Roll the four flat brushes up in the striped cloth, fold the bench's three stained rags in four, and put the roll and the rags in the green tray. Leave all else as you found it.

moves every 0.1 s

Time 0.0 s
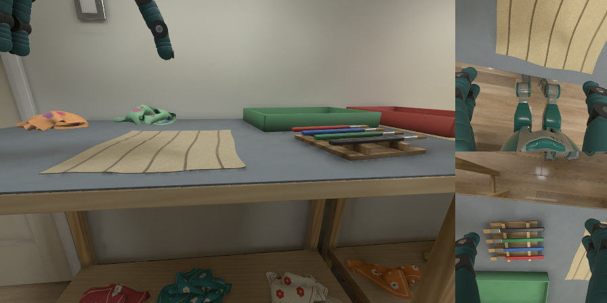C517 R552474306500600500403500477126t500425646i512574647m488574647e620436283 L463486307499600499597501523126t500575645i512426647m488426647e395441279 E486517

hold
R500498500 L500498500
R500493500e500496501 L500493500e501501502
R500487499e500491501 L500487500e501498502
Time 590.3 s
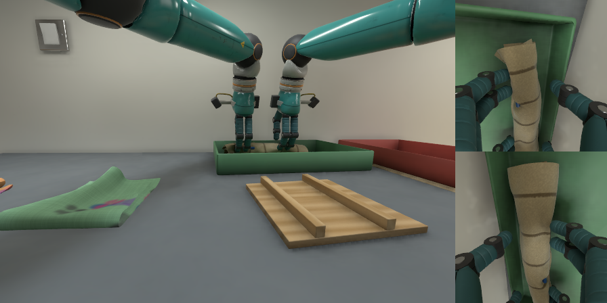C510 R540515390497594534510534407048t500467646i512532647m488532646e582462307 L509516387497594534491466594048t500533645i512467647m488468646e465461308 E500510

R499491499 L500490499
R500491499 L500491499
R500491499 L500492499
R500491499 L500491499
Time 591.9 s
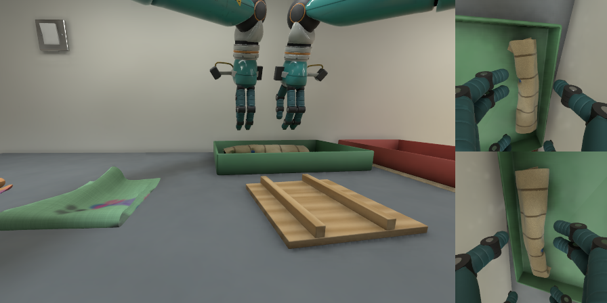C510 R540500383497594534510534407056t500463646i512536647m488536646e588454304 L509500379497594534491466593055t500537645i512465647m488464646e457450308 E500510

R500494500e499500500 L500494499e499494498
R500485500e498500501 L500486500501500500500e501487498
R500478500e497497501 L500478500e502481497
R500473500501500500500e495493500 L500473500e505478495
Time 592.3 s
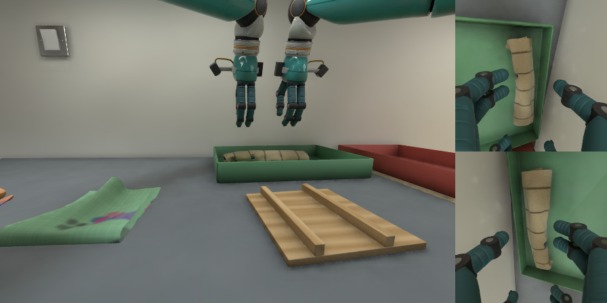C510 R540497382497594535510535407056t500463646i512536647m488536646e587459304 L509497378497594535491465593055t500537645i512465647m488464646e457450307 E500510

R500472500e494489499 L500472500e506478494
R500473500e494485499 L500473500e506477494
R500479500e495486498 L500480500e505481495
R500483500e495487498 L500483500e504484495
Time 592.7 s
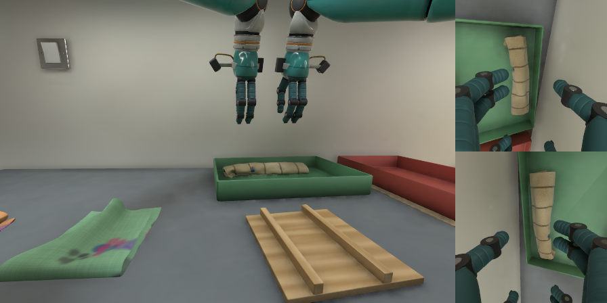C510 R540496381497594535510535407056t500463646i512536647m488536646e584462302 L509496377497594535491465593055t500537645i512465647m488464646e460450303 E500510

R500482501e495486497 L500483500e505484494
R499484500e494488497 L500484500e506484494
R500485500e494489497 L500485500e507485493
R500490500e493491496 L500491500e509488493
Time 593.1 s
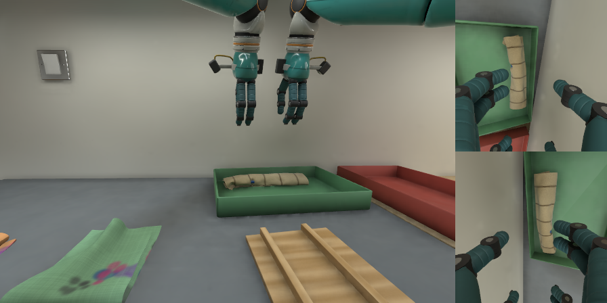C510 R540497380497594535510535407056t500463646i512536647m488536646e582465300 L509497376497594535491465593055t500537645i512465647m488464646e463452299 E500510

R500497501e493495496 L500498501e511492493
R500504501499500500500e495501498 L500503501499500500500e507498496
L500505500
hold
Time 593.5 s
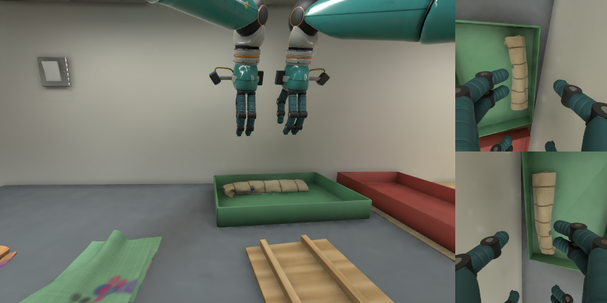C510 R540503379497594533510534406056t500463646i512536647m488536646e579469299 L509503376497594534491466594055t500537645i512465647m488464646e466455297 E500510

hold
hold
R495501494499505501500t500502500i500498500m500499500 L490500494499506501500t500498500i500502500m500501500
R489503489498511503500t500507499i500494499m500495500 L480502487499511503500t500493499i500506499m500505500
